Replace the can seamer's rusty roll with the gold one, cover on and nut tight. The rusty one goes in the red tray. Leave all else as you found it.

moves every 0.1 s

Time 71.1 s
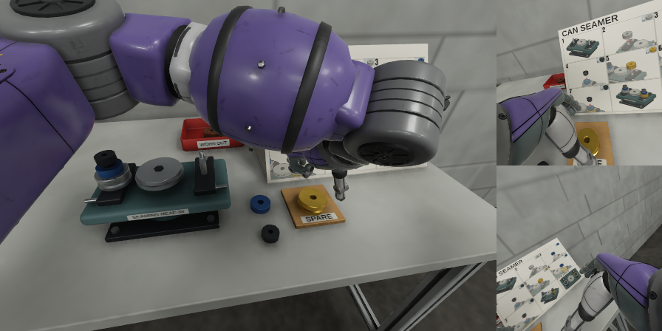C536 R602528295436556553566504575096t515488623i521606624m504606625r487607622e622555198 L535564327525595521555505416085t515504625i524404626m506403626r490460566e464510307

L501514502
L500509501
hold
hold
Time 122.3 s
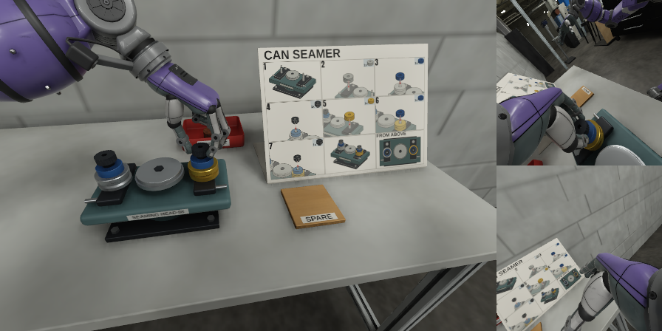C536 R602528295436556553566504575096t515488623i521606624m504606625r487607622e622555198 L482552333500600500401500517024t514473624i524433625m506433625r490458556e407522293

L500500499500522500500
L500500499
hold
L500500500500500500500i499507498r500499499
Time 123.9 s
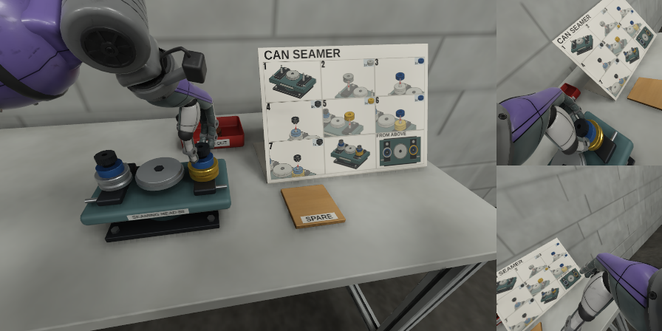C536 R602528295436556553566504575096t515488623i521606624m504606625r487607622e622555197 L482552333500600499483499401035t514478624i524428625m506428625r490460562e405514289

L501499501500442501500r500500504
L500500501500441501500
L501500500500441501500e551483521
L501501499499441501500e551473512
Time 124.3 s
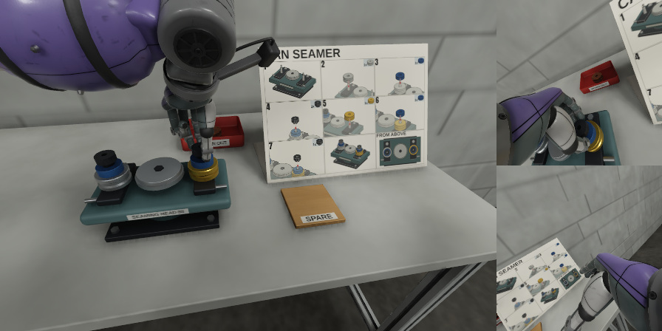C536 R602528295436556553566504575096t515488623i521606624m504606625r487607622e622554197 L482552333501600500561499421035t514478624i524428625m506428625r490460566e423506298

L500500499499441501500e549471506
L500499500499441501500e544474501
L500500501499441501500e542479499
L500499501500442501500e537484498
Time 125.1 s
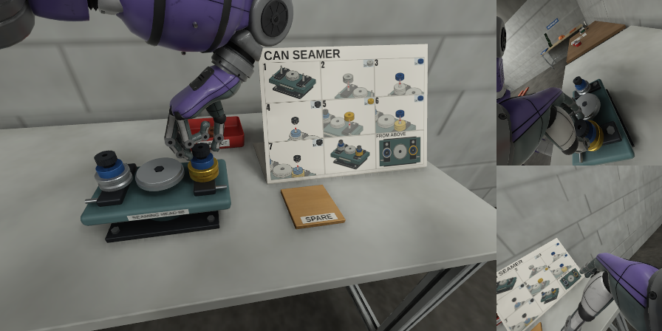C536 R602529295436556553566504575096t515488623i521606624m504606625r487607622e622555197 L482552333500600500591500541035t514478624i524428625m506428625r490460566e449493299

hold
L500500500500502500500t501496500i500504500m500504500
L500500500500505500500t501495500i500505500m500505500
L500500500500510500500i500505500m500505500
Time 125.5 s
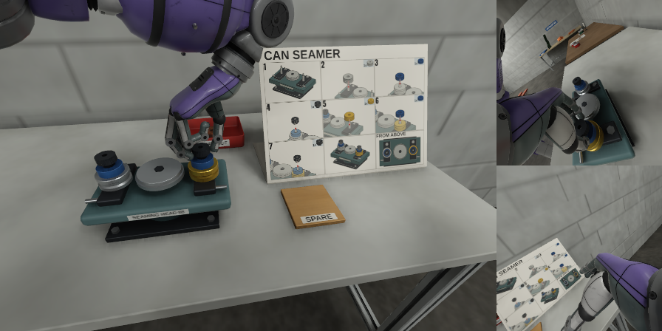C536 R602529295436556553566504575096t515488623i521606624m504606625r487607622e622555197 L482552333500600500592500539031t515476624i524430625m506430626r490460566e449493299

L500500500500517500500t500499500i500505500m500506500e497494496
L500500500500532500500t500498499i499502499m500502499
L500500500500546500500t500492498i499504499m500503498r500500499
L500501500500553500500t500485496i499505498m500505497r500500497
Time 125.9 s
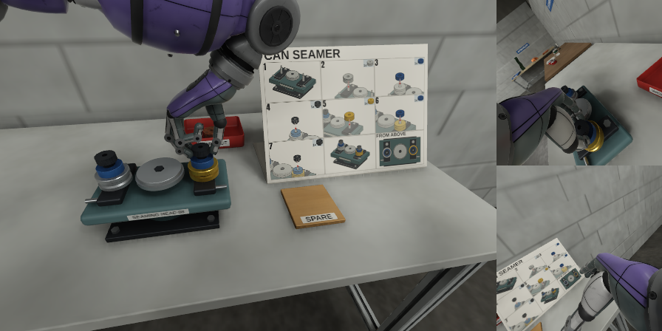C536 R602528295436555553566504575096t515488623i521606624m504606625r487607622e622555197 L482552333500600500600500495026t516474624i524433625m506433625r490460566e444490297

L500500499500554499500t500484496i499507498m500506497e463505494
L500500499500555499500m500506498r500500497e456517497
L500500500500555500500m500507498r500500497e451526497
L500500500500555500500e450536497
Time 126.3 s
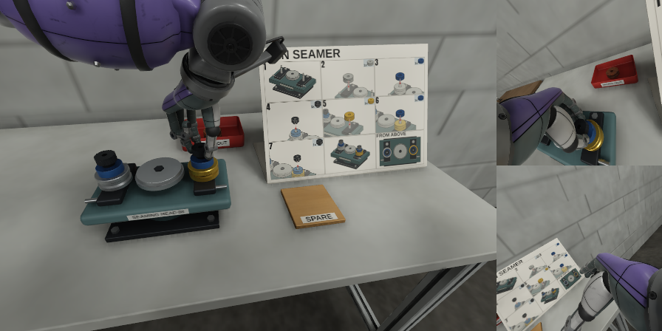C536 R602528295436555553566504575096t515488623i521606624m504606625r487607622e622555197 L482552333500600500566500425024t516473624i524433625m506433625r490460562e427495295

L500500500500554499500r500500497e449544494
L500500500500554499500e451545489
L499500500500555500500r500499497
L499500500500555500500
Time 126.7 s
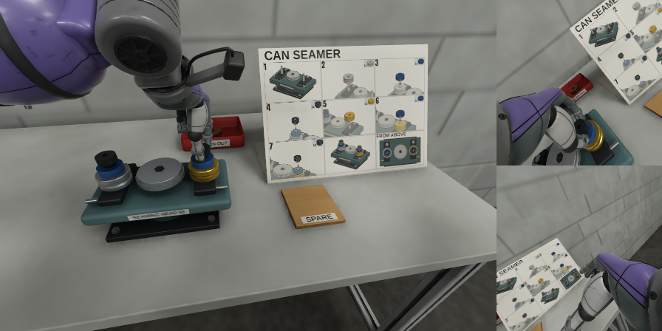C536 R602529295436555553566504575096t515488623i521606624m504606625r487607622e622555197 L482552333500600500494500400024t515473624i524434625m506433625r490459559e407512291

L499500500500555500500
L499500500499556499500r500499498
L500500500499556499500
L500500500499555499500
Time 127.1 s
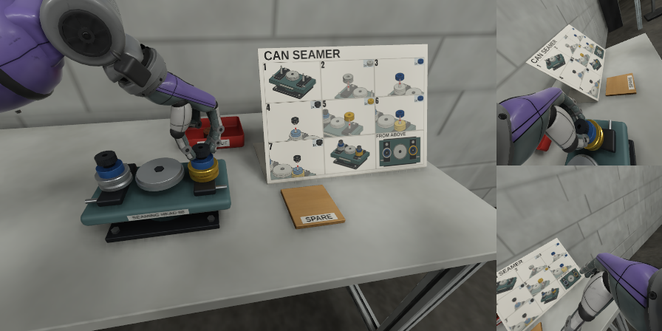C536 R602529295436555553566504575096t515488623i521606624m504606625r487607622e622555197 L482552333499600500424499435024t516472624i524433625m506433625r490458556e399520285

L500500500499555500500e509504510
L500500500499555500500
L500500500500551499500t498487496i499508498r499499500
L501500499500535499500t495487496
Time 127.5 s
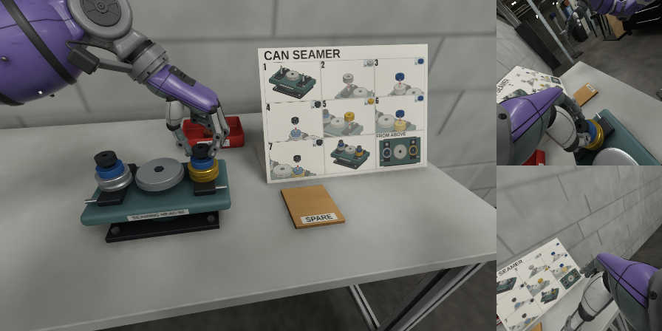C536 R602529295436556553566504575096t515488623i521606624m504606625r487607622e622555197 L482552333500600500400500504024t520472624i523432625m506434625r490458556e404522291

L500500498500515500500
L500500500t491487496
hold
L500500500500499500500t493490497i500505499m500505498
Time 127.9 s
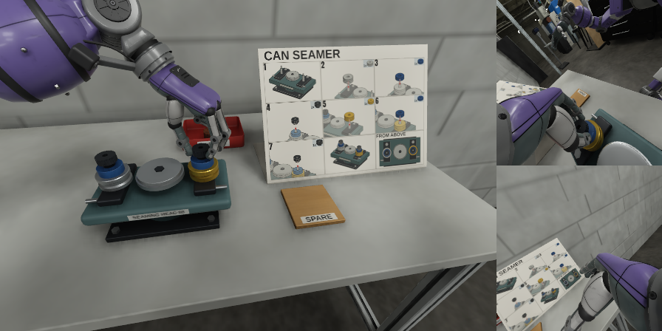C536 R602529295436556553566504575096t515488623i521606624m504606625r487607622e622555198 L482552333500600500401500517024t520472624i524434625m506434625r489457556e407523293

L500500500500492500500t498497499i500502499m500502499
L500500500500482500500t501500500i500499500m500499500e489497490
L500500501500468501500t501501500i499498500m500499500
L500500500500456501500t501501500i499497500m500498500
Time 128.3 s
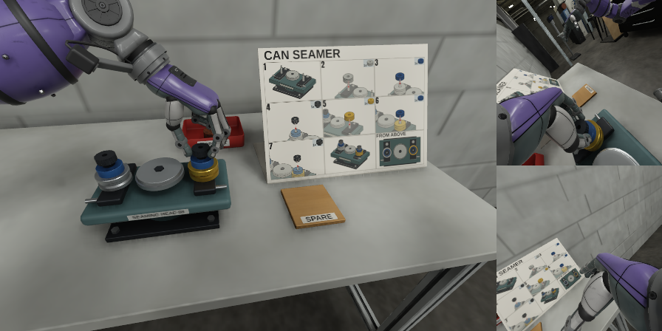C536 R602528295436556553566504575096t515488623i521606624m504606625r487607622e622555197 L482552333499600500400499491027t520474624i524432625m506432625r489457556e403522289

L500500499500451500500t500502500i500497500m500498500
L500500499500451499500t500502500i500497500m500497500e490493488
L500500500500449499500
L500499500500453499500i500499500
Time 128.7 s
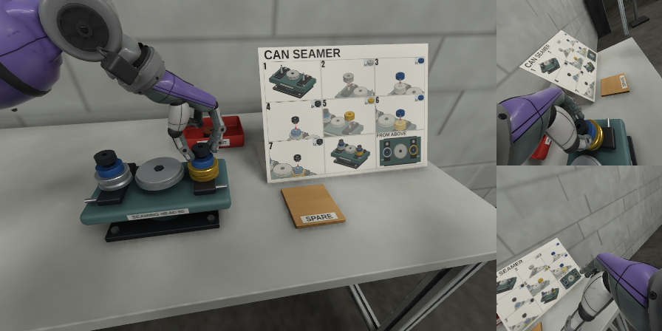C536 R602528295436556553566504575096t515488623i521606624m504606625r487607622e623554197 L482552333500600499430499429032t520476624i524429625m506429625r489457556e399519285

L501499500501469500500t498501500m500499500r500502504
L501500500501487500500t497502500r501503506
Lt496502500r501502507
Lr501501506
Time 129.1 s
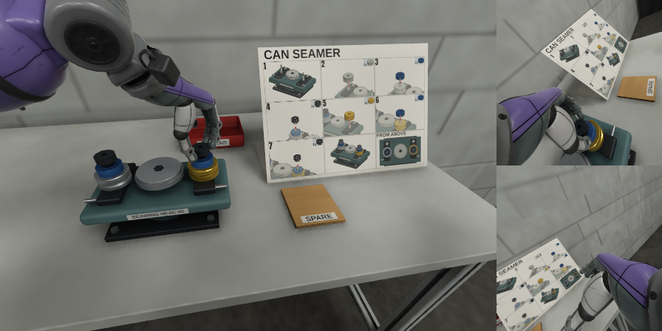C536 R602528295436556553566504575096t515488623i521606624m504606625r487607622e622554197 L482552333500600501453501412034t517478624i524429625m506428625r490460561e400517286

Lt498498500i500502500m501503500r500500505
L500500500499501500500t499492500i500507500m501505500
L500500500499503500500t499490500i500509500m500505500
L500500500500505500500t500496500i500504500m500505500
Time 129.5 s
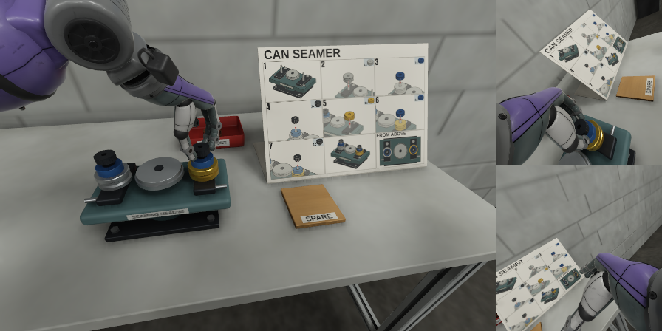C536 R602528295436556553566504575096t515488623i521606624m504606625r487607622e622554197 L482552333500600500451500413027t515474624i524433625m507432626r490460566e400517286

L500500500500507500500t500495498m500503498
L500500500500513500500t502481494i499508497m500509496r500500497e496500496
L500500500500520500500t503468487i498515494m499515493
L500500500500528500500t503466486i498517494m499516494r500500497
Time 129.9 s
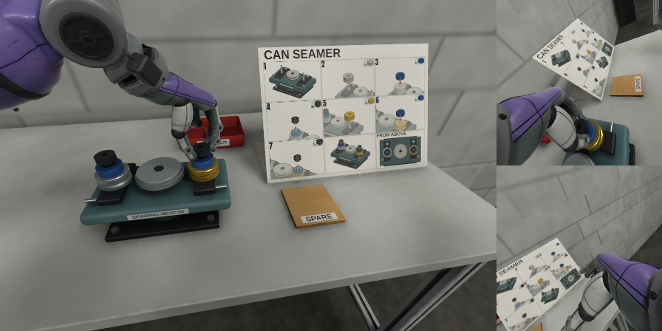C536 R602528295436556553566504575096t515488623i521606624m504606625r487607622e622555197 L482552333500600500436500423024t517472624i524433625m506434625r490460564e399518284

L500499500500535500500t500473491i498514496m499513496r500500497
L500499500500538500500t498476491m500511496r500500497
L501499499500537499500t495473489i498516495m501512495
L501499499500525499500t493470487i498518494m501512494r500500497
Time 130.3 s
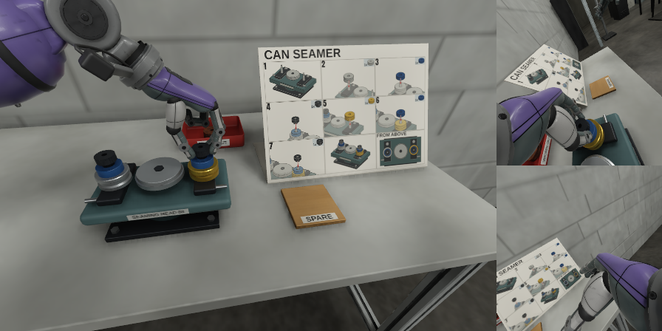C536 R602528295436556553566504575096t515488623i521606624m504606625r487607622e622555197 L482552333500600500407500463021t523470624i524432625m505436624r490460561e399521286

L501499498500511500500t492469487i498519494m501513494
Lr500499497
Lt489469487
Lt496477491i498514495m501509496
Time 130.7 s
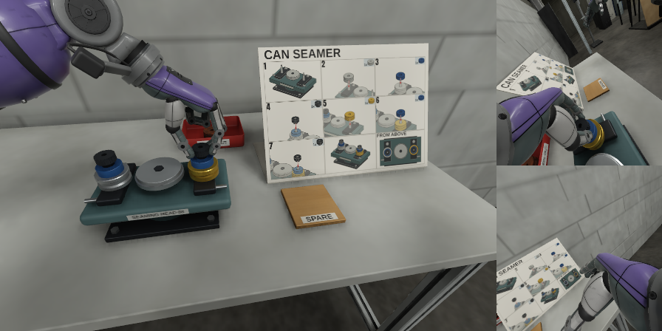C536 R602528295436556553566504575096t515488623i521606624m504606625r487607622e623554197 L482552334500600500404500471021t524470624i524433625m505437624r490459557e400521286

Lt496492498i499505499m500503499r500501501
L501498497t500501500i500499500m500499500
L501497497t499501500i500499500
L501496498t499502500i500498500m500498500
L500492499t500502500i500498500m500498500
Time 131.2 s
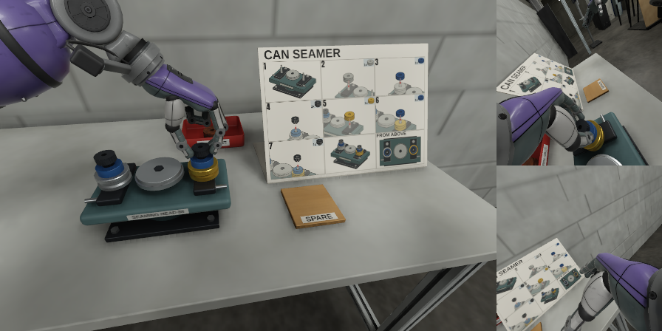C536 R602528295436556553566504575096t515488623i521606624m504606625r487607622e622554197 L482551333500600500404500472025t524473624i524431625m504434625r490460558e400521287

L500485499t498506500i500494500m500495500r500500501e502491500
L500477500t495512500i500489500m501488500r500500504
L499472500500499500500t493516500i500485500m502483500r500500505
L496472499503496499500t494517500i500483500m502482500r500500505
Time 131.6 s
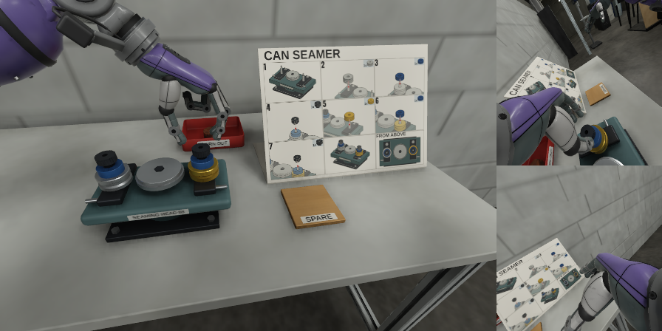C536 R602529295436556553566504575096t515488623i521606624m504606625r487607622e622555197 L482543333500600500404500472048t520484624i524420625m505422625r490460562e402518287

L491473498506493498500t496512500i500490500m501489500r500500504
L484475496508490496500t497507500i500496500
L478476495509488495500
L474478494510487495500
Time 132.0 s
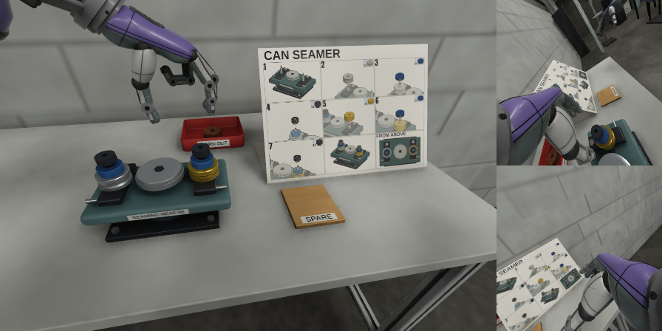C536 R602529295436555553566504575096t515488623i521606624m504606625r487607622e622555197 L476532332505599511409509460070t516496624i524410625m506411625r490460566e396517281

L472481493510486495500
L474484493510486494500
L477488494509487495500e483515478
L481491496508489496500
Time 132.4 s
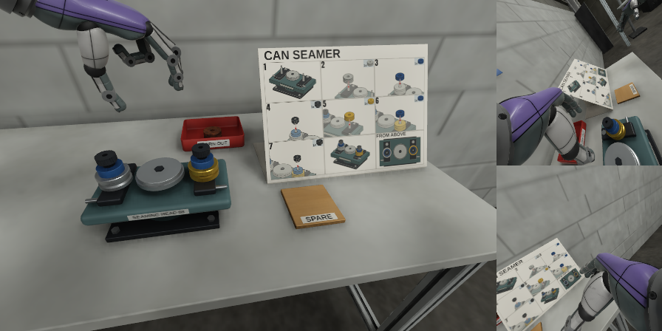C536 R602528295436555553566504575096t515488623i521606624m504606625r487607622e622555198 L467525330509597525418521446070t515496624i524410625m506411625r490460566e388522271

L485495497506492497500
L492497498504495498500
hold
hold
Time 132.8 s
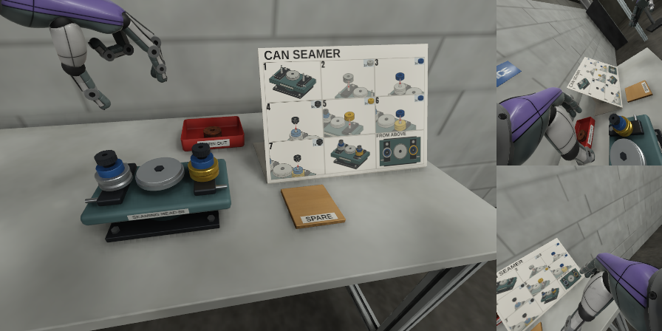C536 R602528295436555553566504575096t515488623i521606624m504606625r487607622e622555198 L461523329509594533425529440070t515496624i524410625m506411625r490460566e385524266

hold
hold
hold
hold
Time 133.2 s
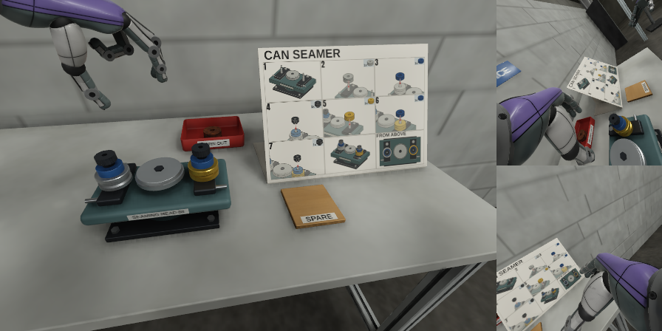C536 R602528295436556553566504575096t515488623i521606624m504606625r487607622e622555197 L461523329509594533425528440070t515496624i524410625m506411625r490460566e385524266

hold
hold
hold
hold
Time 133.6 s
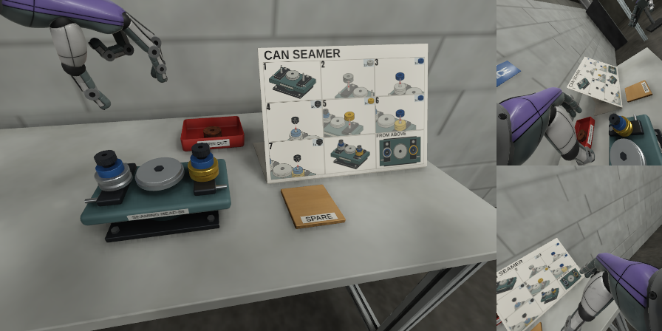C536 R602528295436556553566504575096t515488623i521606624m504606625r487607622e622555197 L461523329509594533425528440070t515496624i524410625m506411625r490460566e385524266

done
